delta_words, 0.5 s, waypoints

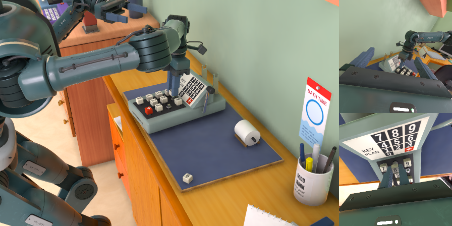R -18 670 1162, -10 99 -5, 45 0 -89, 18. L -136 485 1343, 87 7 -48, -47 -7 -88, 110. Base. Camera 1524, -2 55 84, 100 4 0

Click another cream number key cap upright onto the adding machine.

R down 10 close 8 L tipaway 0 B500500500
